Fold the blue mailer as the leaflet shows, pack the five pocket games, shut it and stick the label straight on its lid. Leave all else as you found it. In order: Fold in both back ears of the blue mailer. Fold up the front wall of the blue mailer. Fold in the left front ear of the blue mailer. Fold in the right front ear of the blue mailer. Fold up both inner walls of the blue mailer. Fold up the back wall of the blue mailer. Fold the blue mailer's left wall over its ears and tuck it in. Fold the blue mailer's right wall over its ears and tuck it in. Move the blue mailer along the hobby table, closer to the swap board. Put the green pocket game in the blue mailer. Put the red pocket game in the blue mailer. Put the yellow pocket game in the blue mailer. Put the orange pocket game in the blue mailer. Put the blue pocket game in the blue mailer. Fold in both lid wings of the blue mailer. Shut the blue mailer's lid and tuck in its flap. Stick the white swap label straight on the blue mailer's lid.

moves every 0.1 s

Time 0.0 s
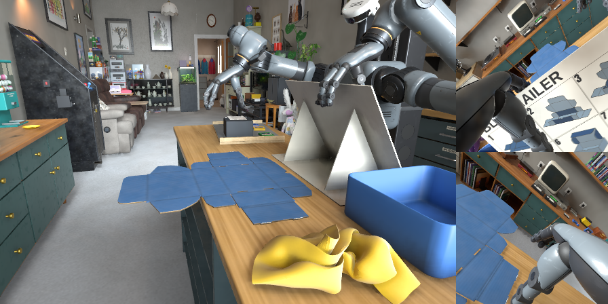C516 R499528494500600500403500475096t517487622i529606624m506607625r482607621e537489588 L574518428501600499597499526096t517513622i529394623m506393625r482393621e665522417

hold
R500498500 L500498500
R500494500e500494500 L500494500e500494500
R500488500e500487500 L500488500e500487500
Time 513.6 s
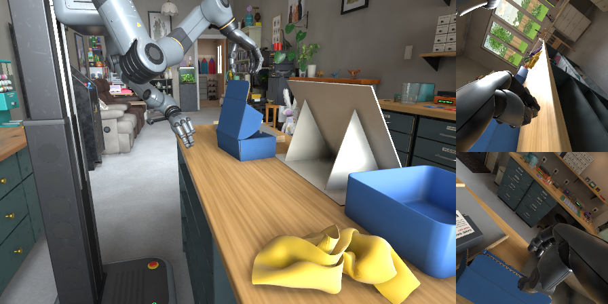C516 R516500509500600501590500543050t517513624i527580625m506580625r484580621e450494433 L465561501545586475469541586000t516454621i524448625m506452622r486457557e379488583

R512500472504483500500t501514498i499493499m500496499r500498500 L500463529501493507500t501508500i501489500m500485501r500503506
R512500472504483500500t500503500i500498500m500498500 L501463528502493507500t501528502i502479500m500476502r500501506e470490501
R513502474504483500500t500498500i500501500m500499500 L503464529501492507500t500531503i502478500m500473502r500502507e474491500
R513502475503483500500i500503500m500501500 L506465531501492507500i502483500r500501505e482490503
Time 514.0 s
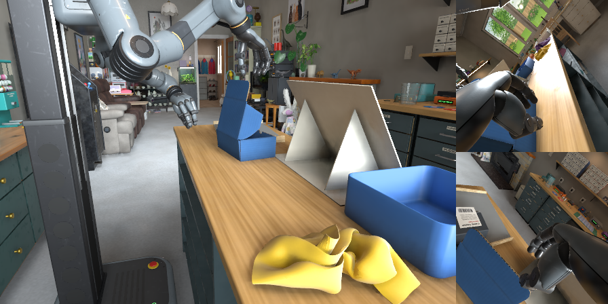C516 R521500497499600506576497565044t517517623i526578625m506578625r485579621e450492420 L465545514538591482455535582036t517479624i526427625m506426624r487460564e366483585

R513502476503484500500m500501500 L509466532500492508500
R512503477503484501500 L513466531499491509500
R511504478504484501500 L518468531498491510500
R511505480504483501500 L522470531497491510500
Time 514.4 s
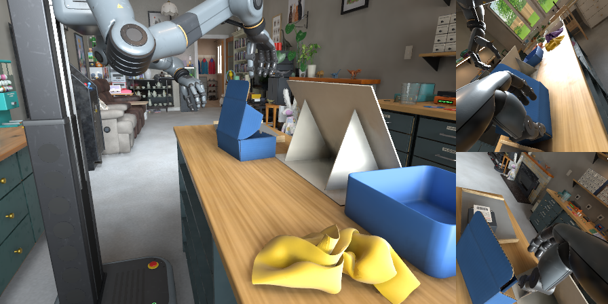C516 R526502487496599511557494582047t517515623i526579624m506578625r485579621e451488411 L471531528527595484440530574047t517485624i526422625m506421624r487460566e365479589

R510508484503483502500 L526473531496490510500
R508509488502484502500 L529475530496490510500
R505512492502484503500 L531478527496490511500e527503507
R503514495503484503500 L531482522497489511500
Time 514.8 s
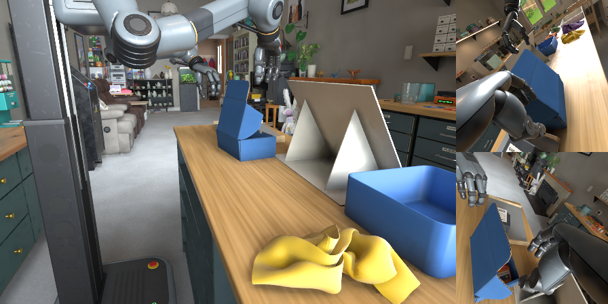C516 R529506483489599513535492593047t517515623i526579624m506578625r485579621e455484408 L483521540514597481425523562047t517485624i526422625m506421624r487460566e375478594

R502516499503484503500 L531487512497489511500
R501519501502483504500 L532493504498489511500
R499523503501483505500 L532503493500489512500
R497527503501485504500 L530512485500491511500
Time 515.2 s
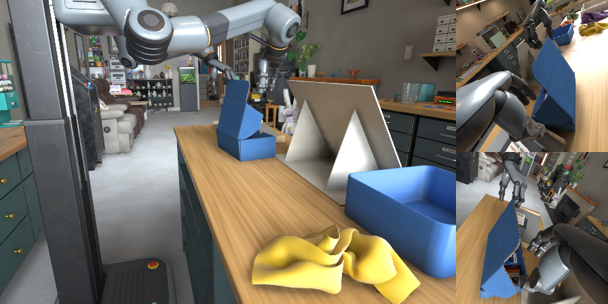C516 R529515483480597512511491599047t517515623i526579624m506578625r485579621e461482411 L497520540499598480413509548047t517485624i526422625m506421624r487460566e391483592

R493535501502489503500 L520520482499499507500
R489539498501493502500 L509524484498506503500
R491525498 L502516490499506500500
R496508500
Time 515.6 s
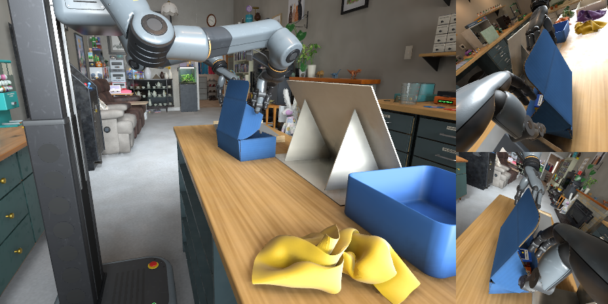C516 R526528483476597511503489599047t517515623i526579624m506578625r485579621e461483414 L501528535493597479415506553047t517485624i526422625m506421624r487460566e401485588

hold
hold
hold
hold
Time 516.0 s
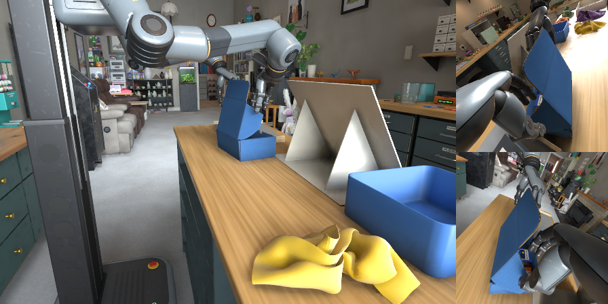C516 R525528483476597511503489599047t517515623i526579624m506578625r485579621e461484414 L501528535494597479415506553047t517485624i526422625m506421624r487460566e400485588

R500499499 L500501500
L500501500
hold
hold
R499504498499505500500 L500504500
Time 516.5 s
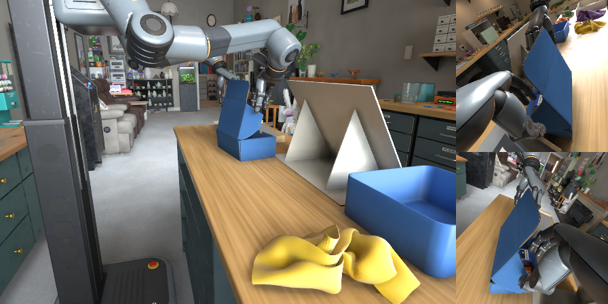C516 R525528483476597511503489599047t517515623i526579624m506578625r485579621e461483414 L501528535494597479415506553047t517485624i526422625m506421624r487460566e400485588

R498508496497510499500 L500508500499501501500
R497509495497512499500 L499509500
R497508496497513499500 L498508499
R496510495497513499500 L497512499
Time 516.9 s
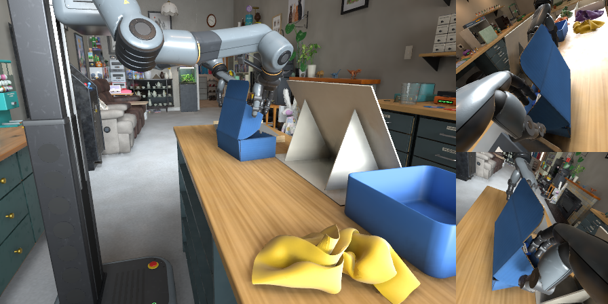C516 R525531481479597510520494598047t517515623i526579624m506578625r485579621e454486411 L500532535493597478416506553047t517485624i526422625m506421624r487460566e400486588

R496512495497511499500 L497513499500501500500
R497508497498507499500 L498508499
R499503500 L500503500
L500501500
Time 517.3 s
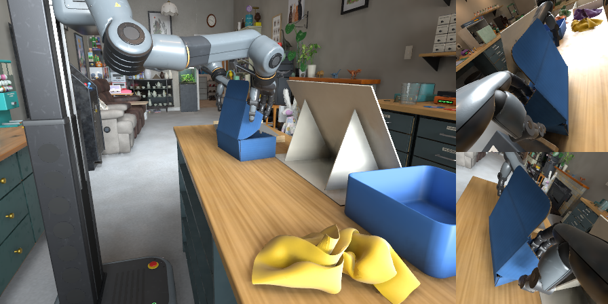C516 R523535480482598510530496595047t517515623i526579624m506578625r485579621e450488409 L500535534492597478416506554047t517485624i526422625m506421624r487460566e400486587

hold
Rt500503500i500498500m500497500r500497500 Lt500495500i500503500m500502500
Rt500505500i500495500m500495500r500495500 Lt500493500i500505500m500505500
Rt500505500m500495500
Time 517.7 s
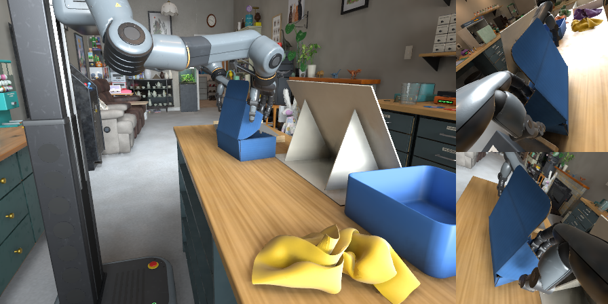C516 R523535480482598510530496595042t517517623i526577624m506576625r485576621e450488410 L500535534492597478416506554042t517481624i526424625m506423624r487460566e400486587

Rt500504500i500495500m500495500r500495500 Lt500495500i500505500m500504500
Rt500504500i500496500m500495500r500495500 Lt500495500i500505500m500504500
Ri500496500m500495500r500495500 Li500505500m500504500
Rt500504500i500496500m500495500r500495500 Lt500495500i500505500m500504501
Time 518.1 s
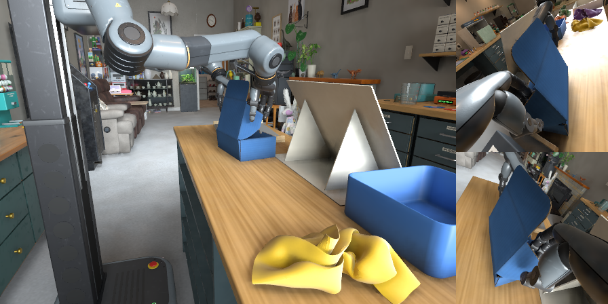C516 R523535480482598510530496595032t517522624i526571624m506570625r485570621e450488410 L500535534492597478416506554030t517475624i526430625m506429624r487460566e400486587

Rt500504500i500496500m500495500r500495500 Lt500495500i500505500m500504501
Rt500504500i500496500m500495500r500495500 Lt500495500i500505500m500505500
Rt500504500i500496500m500495500r500495500 Lt500495500i500505500m500506500
Rt500504500i500496500m500495500r500495500 Lt500495500i499505500m500506500
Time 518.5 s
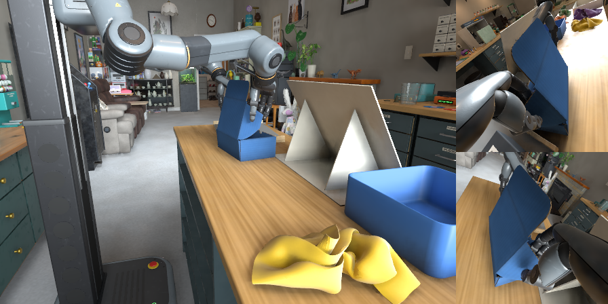C516 R523535480482598510530496595022t517527624i525566624m506564625r486564621e450488410 L500535534492597478416506554018t517470624i525436625m506434625r487460566e400486587

Rt500504500i500496500m500495500r500495500 Lt500495500i499505500m500506500
Rt500504500i500496500m500495500r500495500 Lt500495500i499506500m500506500
Rt500505500i500496500m500495500r500495500 Lt500494500i499506500m500506500
Rt500505500i500496500m500495500r500495500 Lt500494500i499506500m500506500
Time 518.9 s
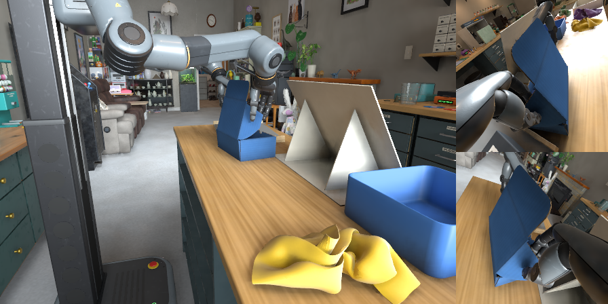C516 R523535480482598510530496595012t517531624i525561624m506557625r486558621e450488410 L500535534492597478416506554005t517464624i524443625m506442625r487460566e400486587

Rt500505500i500496500m500495500r500495500 Lt500494500i499506500m500506500
Rt500505500i500496500m500495500r500495500 Lt500495499i500503499m500503499
Rt500505500i500495500 Lt502486494i499508496m500506496r500499498
Rt499500500i500495500 Lt503476489i499512494m500509494r500500497
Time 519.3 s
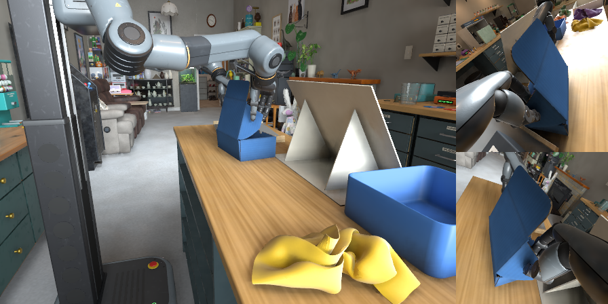C516 R523535480482598510530496595002t517536624i524557625m506552625r487552621e450488410 L500535534492597478416506554000t517461624i524445625m506446625r487460566e400486587

Ri500495500m500499499 Lt504474488i499514494m500511494
Rt500507498i500498499m500497499r500496500 Lm500511494r500500497
Rt502518494i500494497m500495498 Li499515494r500500497
Rt503527489i499490494m500493496
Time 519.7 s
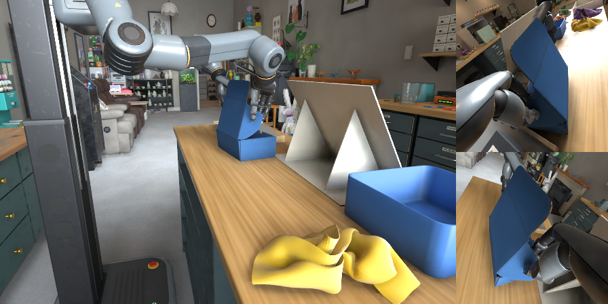C516 R523535480482598510530496595000t517537624i524553624m506551625r487551622e450488410 L500535534492597478416506554000t516460623i524446625m506446624r487460562e400486587

Rt504527488i499488494m500492495r500494497 Lr500500497
Rt504526489r501493497
hold
Rm500492496 Lr500499498
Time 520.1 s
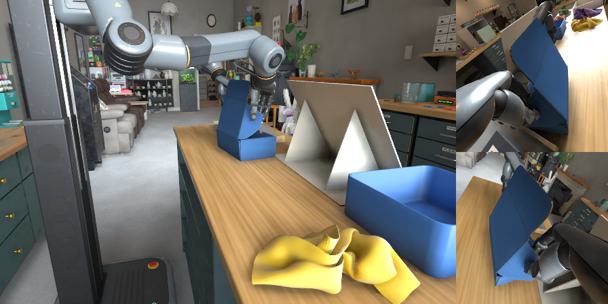C516 R523535479482598509530496595000t517538623i524553624m506551624r487550622e450488409 L500535534492597478416506554000t516460623i524446625m506446624r487460559e400486587

hold
hold
Lr500499499
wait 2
R500500500501499500500
R499500501502496500500 L501499499499504499500
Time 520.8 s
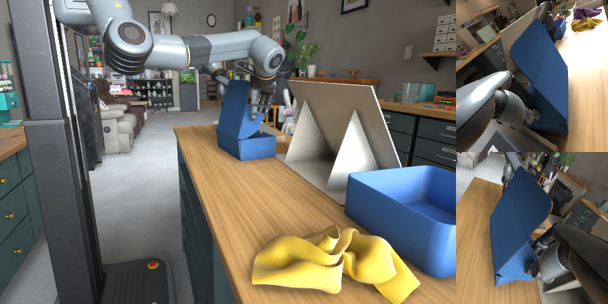C516 R523535479481598510528496596000t517538623i524553624m506551624r487549622e450488409 L500535534492597478417506555000t516460623i524446625m506446624r487458557e400486587

R499500502502492500500 L501499498498508498500
R499500503503490500500 L501499498498509498500
R499500504503490500500 L501499498498509498500
R497500503503490500500 L500499497498510498500
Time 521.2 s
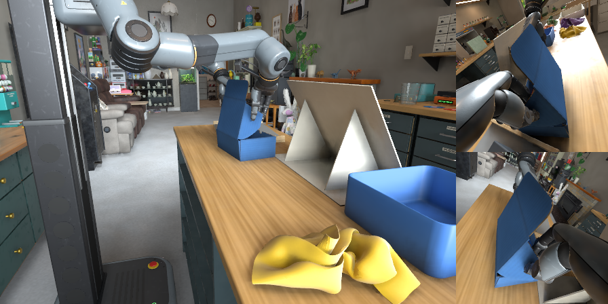C516 R523535481480597511514492599000t517538623i524553624m506551624r487549622e453486411 L500535533492597476425510566000t516460623i524446625m506446624r487458557e403485589

R495500503503489500500 L498499497498510498500
R495500503503490500500 L498499497498510498500
R495500502503490501500 L498499497498510498500
R493500502503490501500m500493497r500494497 L497499496498510499500
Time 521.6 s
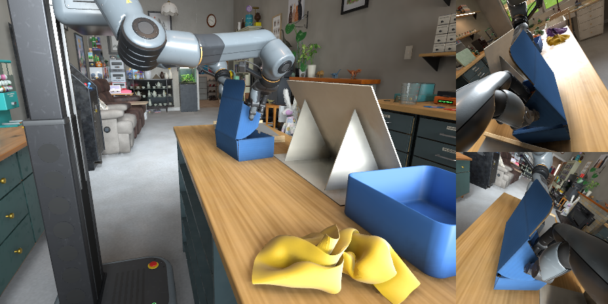C516 R521535481478597512498487599000t517538623i524553624m506551624r487549621e457485412 L499535532491596475437514576000t516460623i524446625m506446624r487458557e406483590

R492501502503490501500 L497499496498510499500
R491501502503490501500 L496500496497510499500
R491501501502491501500 L496500496497510499500
R490501501502491502500 L495499496498510499500
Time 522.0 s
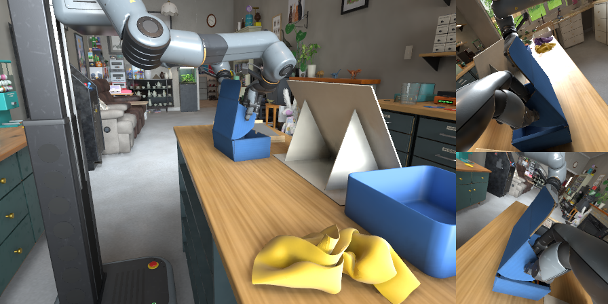C516 R517535482475596512484484597000t517538623i524553624m506551625r487548621e458485413 L497535530488596473450518585000t516460623i524447625m506446624r487458557e409482590

R489501501502491502500 L494499495498510500500
R488500501503491501500 L494500495498511500500
R488500501503491501500t504526489i499489496 L494500494498511499500
R488501501502491502500 L493499494497511500500
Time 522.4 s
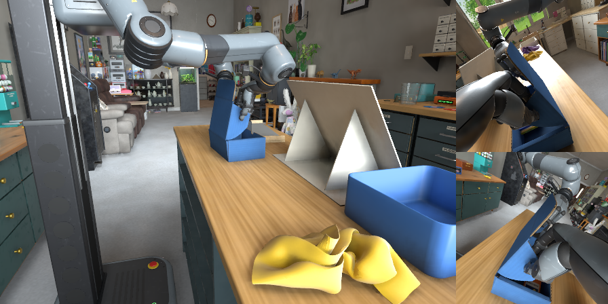C516 R512535482472595512470480593000t517538623i524553624m506551625r487548621e459484414 L494535528485595473465521591000t516460623i524447625m506446624r487458557e412482590

R488501501502491502500 L493500494497511500500
R487501501502490502500 L494500495497510500500
R487502501502491503500 L493501495497510501500
R487504499500496506500 L493502496497507505500
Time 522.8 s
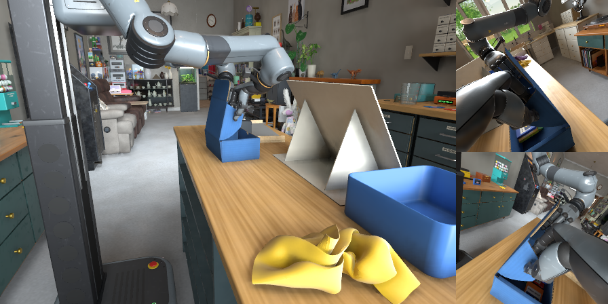C516 R507535482467594510459476588000t517538623i524553624m506551625r487548621e460484415 L491536526479593471479525595000t516460623i524447625m506446624r487458557e416481588

R487506498498501510500 L494505497497504510500
R489509498496504513500 L495508498496502513500t506475489m500511495r500499499
R492511498495505515500 L497509498496501515500
R494512499494504516500 L499511499496501516500
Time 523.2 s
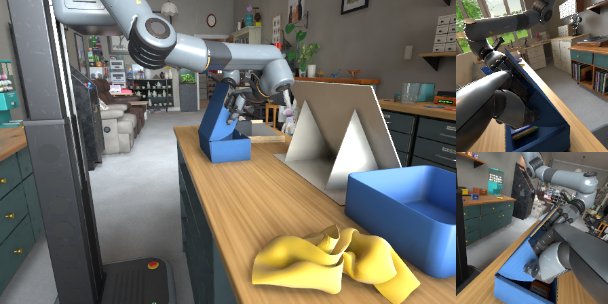C516 R502538481449586507469474591000t517538623i524553624m506551625r487548621e461485417 L488539526460586467477526594000t516460623i524447625m506446625r486457556e422481584

R496512500495503516500 L500511499496501516500
R498512500496502515500 L501511499496501515500
R500512500496501513500 L502511500496501514500
R501511501496501511500 L503510500497500512500
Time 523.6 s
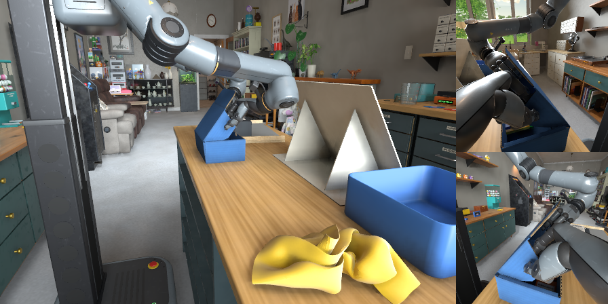C516 R501543480432574503476474593000t517538623i524553624m506551625r487548621e467483425 L488543526442573463474526593000t516460623i524447625m506446625r486457556e432480577

R501509502497501509500 L503508500498500509500
R501505501498501505500 L501504499499500505500
R499502501499500502500
hold
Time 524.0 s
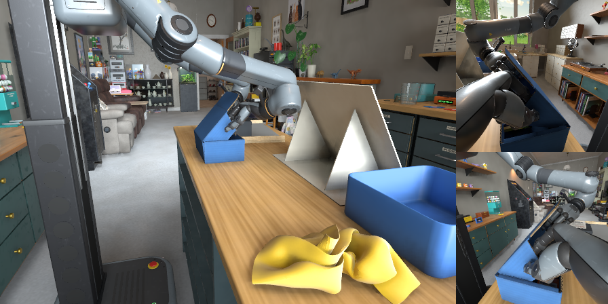C516 R502544480427569502478474594000t517538623i524553624m506551625r487548621e471481431 L489545526438568462472526592000t516460623i524447625m506446625r486457556e437479572

hold
Rt503520492i499491496m500495497r500496498
Rt501507498i500497499m500498499r500499499
Rt500499500i500501500m500501500r500501500
Rt500499500i500501500r500501500
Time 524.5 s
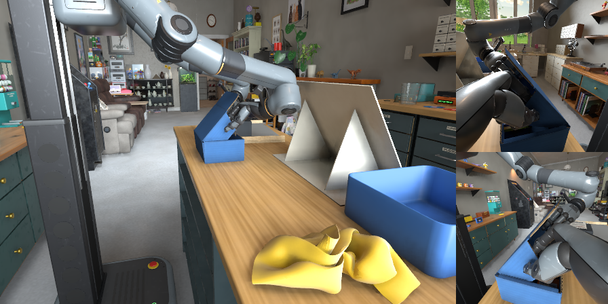C516 R502544481428569502478474594000t518537624i524554624m506551625r487549621e471481431 L488545526438569462472526592000t516460623i524447625m506446625r486457556e437479572

Rt500499500i500502500m500502500r500502500
Rt500499500i500503500m500503500r500503500
Rt500495499i501506500m500508500r499508500
Rt499489499i501511500m500514500r499513500 L500501500
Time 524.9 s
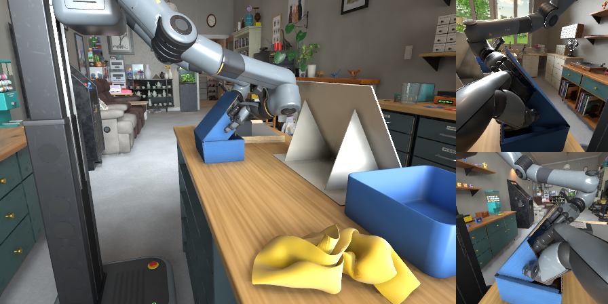C516 R502544481428569502478475594006t518533624i524557624m506555625r487552621e471481431 L488545526438569462472526592000t517460623i524447625m506446625r486457556e437479572

Rt499483499i501515500m500517500r499516500
Rt499482499i501512500m500514500 L500501500
Rt500493500r499511500
Rt500501500i500503500
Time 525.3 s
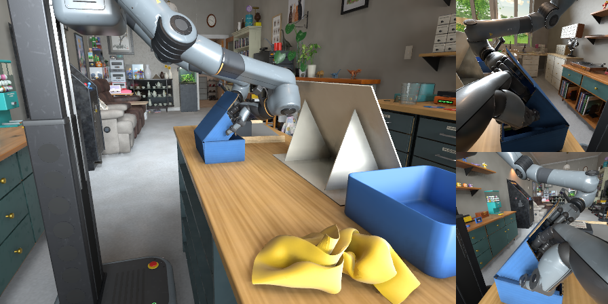C516 R501544481428569502478475594040t517516623i526572624m506572625r485569621e471481431 L489545526438569462472526592000t517460623i524446625m506446625r486457556e437479572

hold
Rr500502500
R501499500501501500500
R505495500505505501500
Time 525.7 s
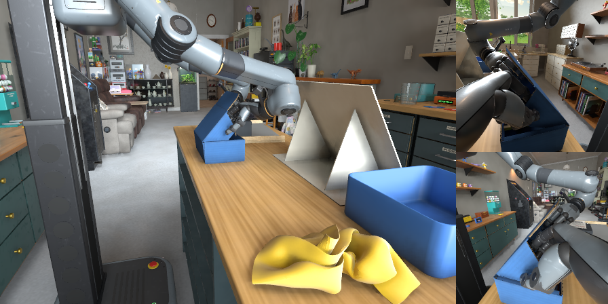C516 R502544481428569503479474594037t517520623i526573624m506573625r485573621e470481431 L489545526438569462472526592000t517460623i524446625m506446625r486457556e437479572

R508492499508510503500
R509492499510511504500
R510491499511511505500
R511491497510510504500
